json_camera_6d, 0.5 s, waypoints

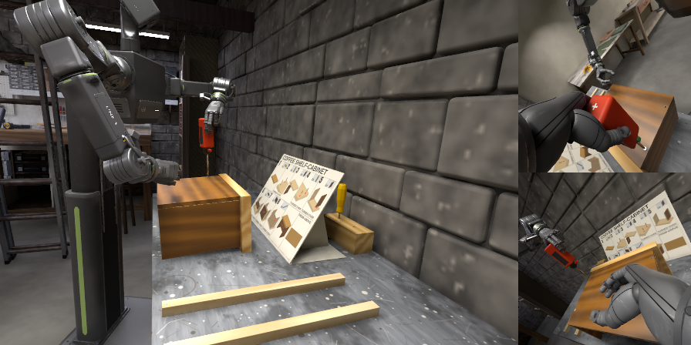R -276 -12 827, -42 3 91, 90 10 42, 30, tips 12 18 104, 18 61 105, 3 61 106, -10 62 102, -23 63 92. L -183 -154 1069, -9 98 15, 8 -15 99, 30, tips 36 -19 102, 16 -66 104, 4 -57 103, -9 -36 47, -18 -35 42. Base. Camera 406, 5 -98 -19
{"right": {"position": [-0.276, -0.012, 0.827], "rotation": [0.080, -0.994, 0.071, 0.902, 0.102, 0.418], "gripper": 0.030, "thumb": [0.012, 0.018, 0.104], "index": [0.018, 0.061, 0.105], "middle": [0.003, 0.061, 0.106], "ring": [-0.010, 0.062, 0.102], "little": [-0.023, 0.063, 0.092]}, "left": {"position": [-0.183, -0.154, 1.069], "rotation": [-0.992, -0.105, 0.066, 0.082, -0.147, 0.986], "gripper": 0.030, "thumb": [0.036, -0.019, 0.102], "index": [0.016, -0.066, 0.104], "middle": [0.004, -0.057, 0.103], "ring": [-0.009, -0.036, 0.047], "little": [-0.018, -0.035, 0.042]}, "base": [0.000, 0.000, 0.000]}

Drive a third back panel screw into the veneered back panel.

{"right": {"position": [-0.275, -0.011, 0.827], "rotation": [0.081, -0.994, 0.072, 0.902, 0.103, 0.419], "gripper": 0.030, "thumb": [0.012, 0.018, 0.104], "index": [0.018, 0.060, 0.106], "middle": [0.003, 0.061, 0.106], "ring": [-0.010, 0.062, 0.102], "little": [-0.023, 0.063, 0.092]}, "left": {"position": [-0.184, -0.144, 1.071], "rotation": [-0.991, -0.104, 0.078, 0.094, -0.151, 0.984], "gripper": 0.014, "thumb": [0.019, -0.049, 0.093], "index": [0.018, -0.050, 0.101], "middle": [0.005, -0.048, 0.100], "ring": [-0.008, -0.035, 0.047], "little": [-0.018, -0.034, 0.044]}, "base": [0.000, 0.000, 0.000]}
